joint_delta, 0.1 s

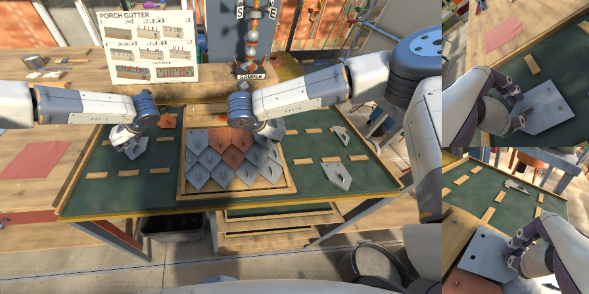R joints 106 25 -121 105 -107 101 -6, 550 -203 114, 32 -8 -94, -2 -100 7, 0, tips 15 39 124, 24 51 125, 6 53 124, -10 42 56, -22 42 51. L joints 103 31 -127 91 -107 91 -26, 590 289 63, 15 6 -99, 0 -100 -6, 20, tips 15 -29 125, 24 -64 126, 7 -64 125, -10 -40 66, -22 -39 59. Torso joints 730. Base. Camera 127 -6 558, 65 -5 -76, -8 -100 0

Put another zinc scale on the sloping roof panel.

R497500502495504501505501t502516494i497492496m500494497r500500500l500500500 L497498501494503499498501t500500500i500500500m500499500r500500499l500500499 B500500500
